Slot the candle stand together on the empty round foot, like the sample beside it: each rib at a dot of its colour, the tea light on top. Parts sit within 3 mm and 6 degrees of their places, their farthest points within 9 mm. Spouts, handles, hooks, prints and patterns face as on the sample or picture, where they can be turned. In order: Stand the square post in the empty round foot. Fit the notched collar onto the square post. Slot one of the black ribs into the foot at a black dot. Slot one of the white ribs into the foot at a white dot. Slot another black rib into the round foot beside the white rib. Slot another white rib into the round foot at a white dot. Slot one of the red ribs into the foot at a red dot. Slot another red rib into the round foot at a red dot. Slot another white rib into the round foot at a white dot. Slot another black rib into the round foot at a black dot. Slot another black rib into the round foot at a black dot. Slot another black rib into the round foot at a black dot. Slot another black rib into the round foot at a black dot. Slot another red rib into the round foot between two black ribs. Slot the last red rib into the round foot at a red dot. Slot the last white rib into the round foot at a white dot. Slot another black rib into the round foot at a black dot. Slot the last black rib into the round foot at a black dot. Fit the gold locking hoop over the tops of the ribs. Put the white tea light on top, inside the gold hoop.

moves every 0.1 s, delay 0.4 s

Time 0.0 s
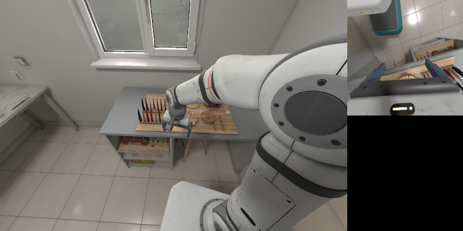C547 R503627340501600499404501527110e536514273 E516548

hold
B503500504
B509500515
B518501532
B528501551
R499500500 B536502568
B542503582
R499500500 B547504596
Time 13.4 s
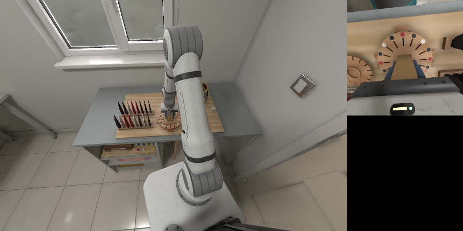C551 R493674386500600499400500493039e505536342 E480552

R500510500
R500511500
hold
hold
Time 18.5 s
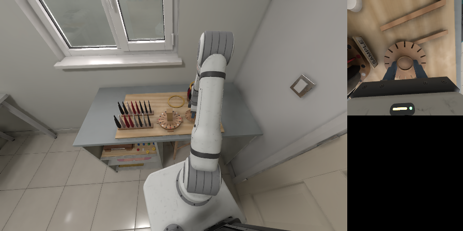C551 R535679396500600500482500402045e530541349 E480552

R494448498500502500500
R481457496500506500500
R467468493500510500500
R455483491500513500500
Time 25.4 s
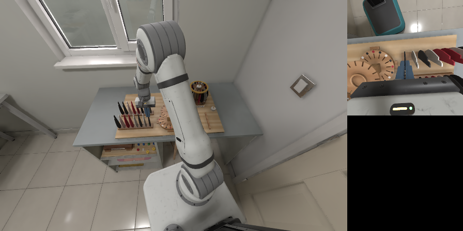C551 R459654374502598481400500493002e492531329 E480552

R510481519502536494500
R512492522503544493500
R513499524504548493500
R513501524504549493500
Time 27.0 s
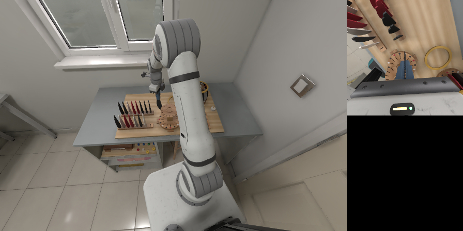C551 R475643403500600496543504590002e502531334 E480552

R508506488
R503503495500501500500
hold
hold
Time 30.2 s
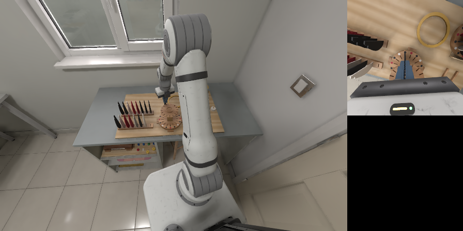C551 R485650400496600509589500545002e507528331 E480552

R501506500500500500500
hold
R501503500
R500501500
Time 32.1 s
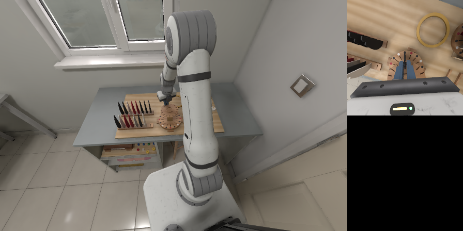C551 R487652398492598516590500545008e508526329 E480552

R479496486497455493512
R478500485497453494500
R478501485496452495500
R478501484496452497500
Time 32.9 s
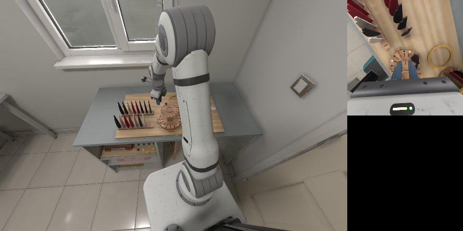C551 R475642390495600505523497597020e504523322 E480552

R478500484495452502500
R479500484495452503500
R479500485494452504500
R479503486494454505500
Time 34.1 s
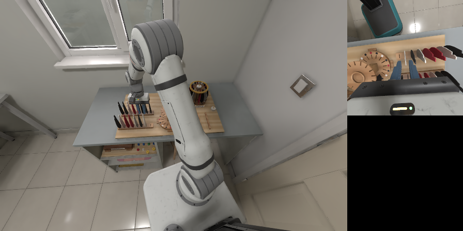C551 R451647373502598480400501494020e490530327 E480552

hold
hold
hold
hold
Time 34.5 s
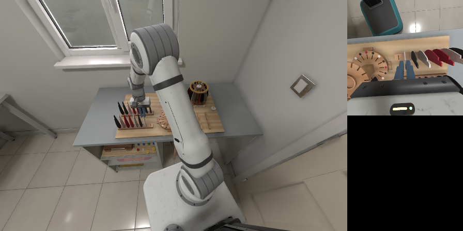C551 R452654373501598480400500492003e488532329 E480552

R500489500
R501477500
R504464500501499500500
R510457499501497501500
R522455498502493502500
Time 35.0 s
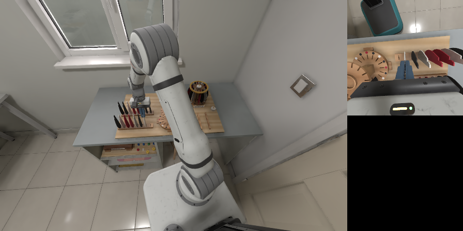C551 R452654373502598480400500492002e488532329 E480552

R534458497504489502500
R543465496505486502500
R549470495505485502500
R552474496506484501500
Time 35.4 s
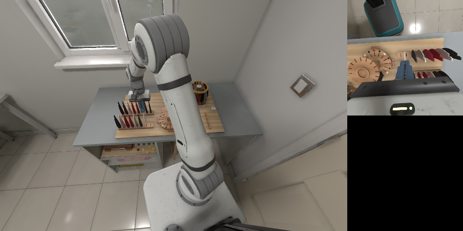C551 R454638373501598482401499490002e493526323 E480552

R552474496506484501500
R552475495506483501500
R553476496505482500500
R554480495504481499500
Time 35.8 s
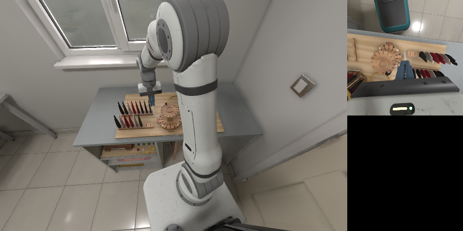C551 R473624371500599489405497470002e506517310 E480552

R554486495503480499500
R549503497501479499500
R539521499499481498500
R520541504499488498500
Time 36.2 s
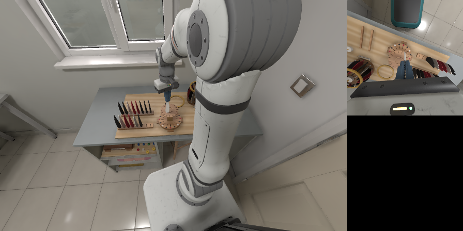C551 R494614369500600497415498447002e517512295 E480552

R502552508499495499500
R492555509
R489553508
R491544507501500500500
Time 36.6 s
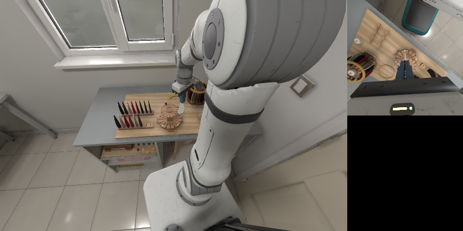C551 R512618368501600498433499426002e521511289 E480552

R493533505
R496518503
hold
hold
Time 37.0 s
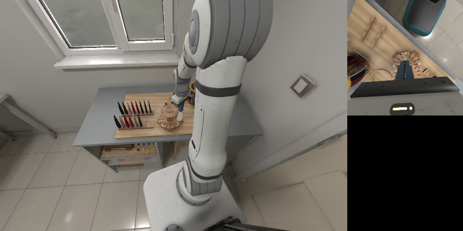C551 R510640371502600497434499424002e518515307 E480552

hold
hold
hold
hold
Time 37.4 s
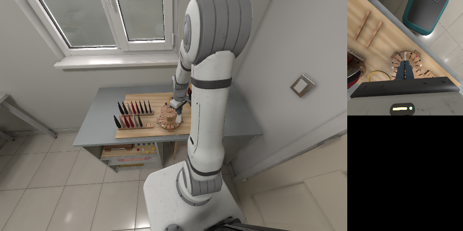C551 R508647372502600497435499424002e517518315 E480552

hold
R498503502
R496506503
R496509502
R498509500
R500506500
hold
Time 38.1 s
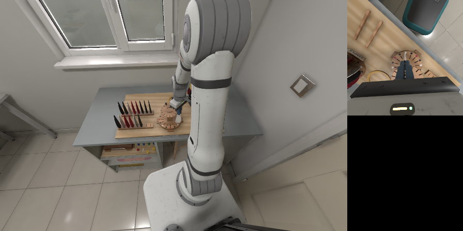C551 R508647373502600498434499424002e516518315 E480552

hold
R500502500
hold
hold
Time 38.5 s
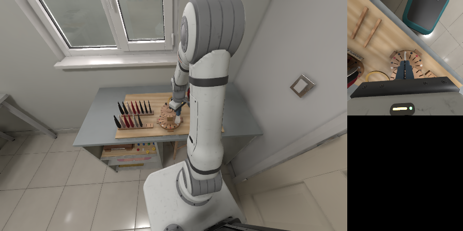C551 R507650373502600498435499424002e516519318 E480552

R499501500
R499500501499500499500
R498500502499500498500
R497500502498500498500
R497500502498500498500
R497500502498500498500
hold
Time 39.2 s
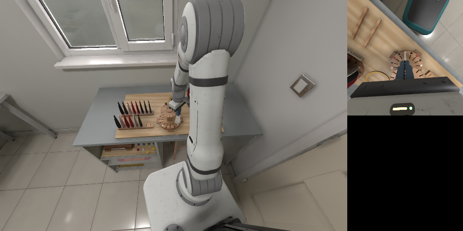C551 R507650373503600497434500424002e515519318 E480552

hold
hold
R497502502498500498500
R495505504496500496500
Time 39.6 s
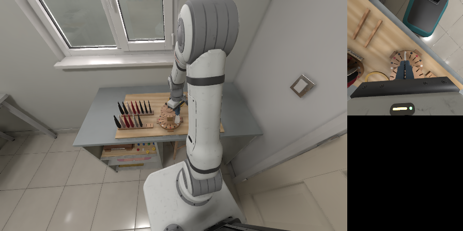C551 R506649374507600494434500425002e514520320 E480552

R494509505495500495500
R494512505495500495500
R496510503
R498508501
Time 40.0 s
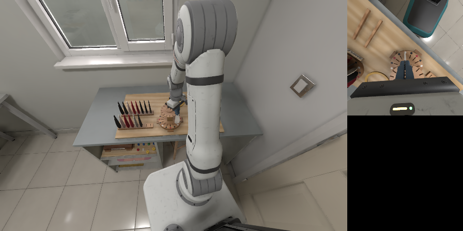C551 R505649375508599493434500425002e513521321 E480552

hold
hold
R499504500
R499502500
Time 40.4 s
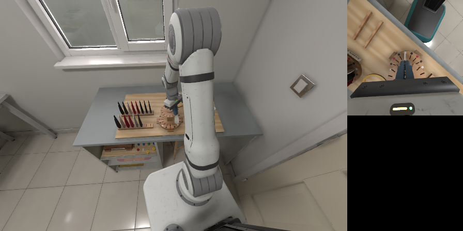C551 R503652377516598486434500425002e510524327 E480552

R499501500
hold
hold
R499501500500500501510
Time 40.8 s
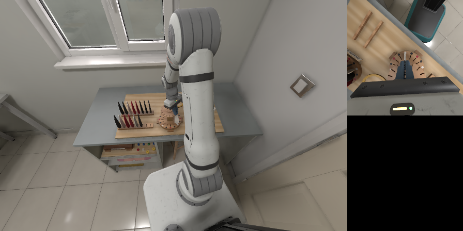C551 R503652377516598487434500425002e509524327 E480552

R499501500500500501507
hold
hold
hold
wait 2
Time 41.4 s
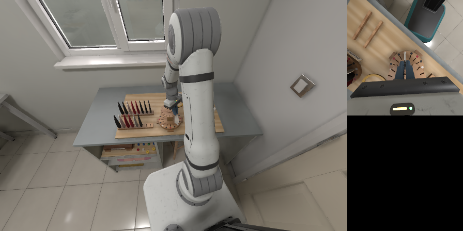C551 R503652376515598486434500425009e510524326 E480552

hold
R500488500
R498477500
R487472499501505500500
R472477498501511500500
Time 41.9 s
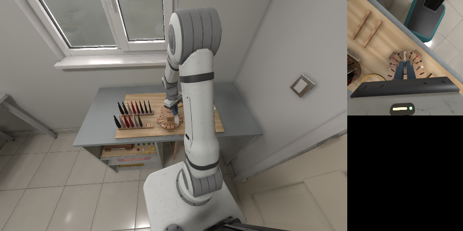C551 R503652376515598487434500425008e510524326 E480552

R458486497500516501500
R450495496500518501512
R446500497500520501500
R445501497500521501500
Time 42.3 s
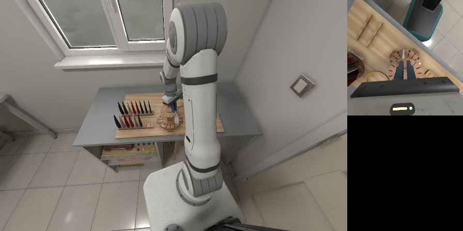C551 R499644376514598487431500428008e510522322 E480552

R445501496500521501500
R445500496499520500500
R446500496499520500500
R448501497499520501500
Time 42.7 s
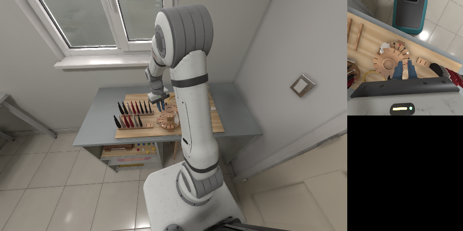C551 R479641375510598484414500449018e504522321 E480552

R456505497499517501500
R466510498499513501500
R479517499500508500500
R490522499500504500500
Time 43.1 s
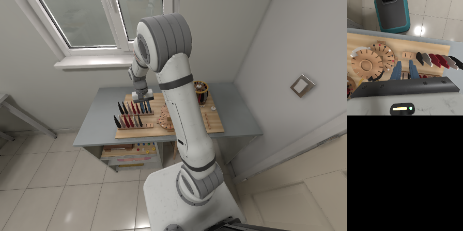C551 R457641373505598481403501476020e494526323 E480552

R499524499
R503522500
R503513500
R501504500
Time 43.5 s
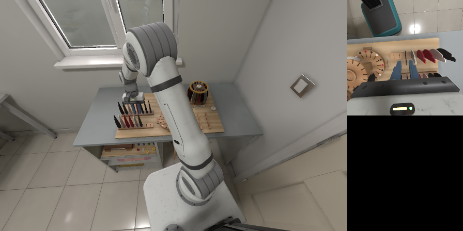C551 R444646373502598480400501492020e487531326 E480552

hold
R500500500500500500480
hold
hold
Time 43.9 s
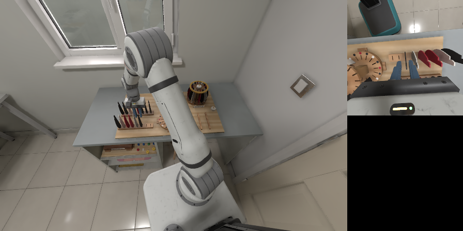C551 R444654372502598480400500493020e484534329 E480552

hold
hold
hold
hold
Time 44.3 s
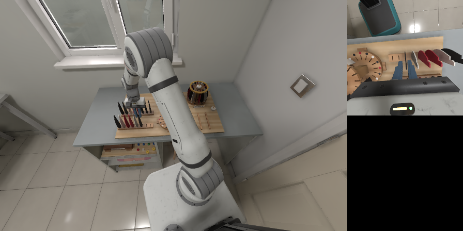C551 R444654372502598480400500493008e484534329 E480552

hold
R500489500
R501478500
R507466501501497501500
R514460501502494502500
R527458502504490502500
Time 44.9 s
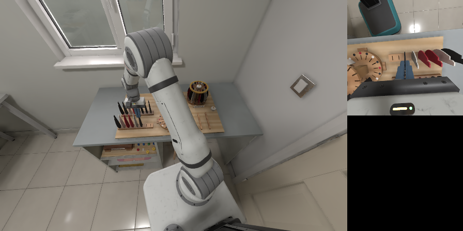C551 R444654372502598480400500493002e484534329 E480552

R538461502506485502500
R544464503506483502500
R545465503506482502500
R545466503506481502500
